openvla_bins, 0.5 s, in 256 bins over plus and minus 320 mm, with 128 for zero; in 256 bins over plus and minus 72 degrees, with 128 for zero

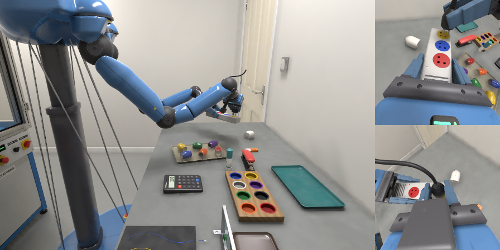R 263 -95 1115, 34 37 87, 87 23 -44, 34. L 190 -62 1197, 64 66 -40, -62 14 -77, 66. Base. Camera 461, -1 -95 -31

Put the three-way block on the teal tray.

129 129 130 129 129 126 66 128 128 128 128 128 128 151 128 128 128
